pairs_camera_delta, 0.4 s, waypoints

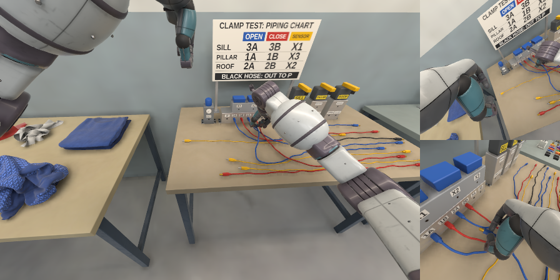R 253 -71 814, -33 58 75, 92 0 40, 0, tips 25 42 133, 27 70 136, 8 56 78. L -58 -196 390, 0 77 64, 7 64 -76, 13, tips 24 -34 133, 26 -81 135, 8 -55 93. Base. Head -4 40. Camera 529, 0 -77 -64

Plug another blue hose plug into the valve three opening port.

R: position x=+78 y=-7 z=+39 rotation rx=-2.9 ry=+9.4 rz=+8.8 grip=-1 thumb thumb_x=+1 thumb_y=+7 thumb_z=-3 index index_x=+1 index_y=-7 index_z=-4 middle middle_x=+0 middle_y=+0 middle_z=+0 | L: position x=+0 y=+0 z=+0 grip=-1 thumb thumb_x=+0 thumb_y=+1 thumb_z=+0 index index_x=+0 index_y=+1 index_z=+0 middle middle_x=+0 middle_y=+0 middle_z=+0 | base forward=+0 left=+0 turn_left=+0.0
